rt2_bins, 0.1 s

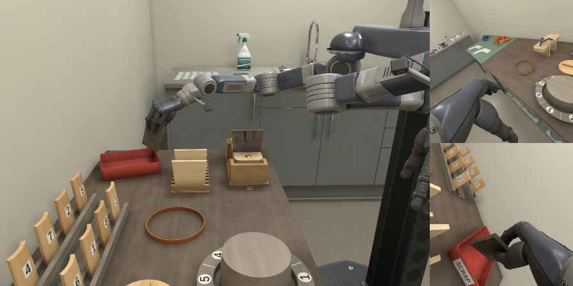R 739 -326 137, 46 -21 -86, 85 38 36, 5, tips 15 37 124, 24 56 126, 7 57 125, -10 43 56, -22 42 51. L 404 435 250, 22 -14 -97, -57 -82 -1, 96, tips 15 12 123, 21 -106 124, 4 -106 125, -13 -107 122, -28 -104 102. Base. Camera 866 823 525, -27 -89 -36, -96 29 0

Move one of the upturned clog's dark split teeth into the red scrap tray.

0 144 125 124 131 124 118 255 128 128 128 128 128 128 128 128 128 128 128 128 128 128 128 128 128 128 128 128 128 0 128 128 128 128 128 128 128 128 128 128 128 128 128 128 128 128 128 128
